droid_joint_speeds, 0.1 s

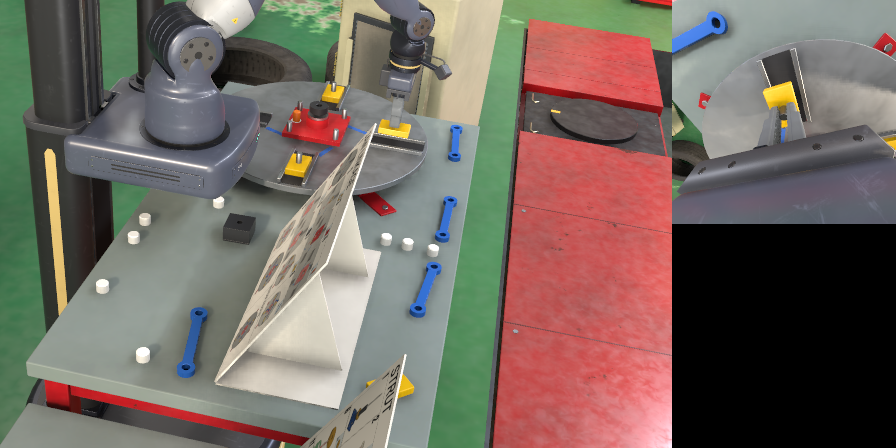R joints -40 50 86 2 44 39, 419 304 106, -2 1 -100, -1 -100 -1, 11. Torso joints 584. Base. Camera 546 -1459 1011, -11 82 -56, 98 19 9

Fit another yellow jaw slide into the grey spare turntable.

[0.00, 0.01, 0.02, 0.00, -0.03, 0.00, 1.00, 0.000, 0.000, 0.000, 0.00]
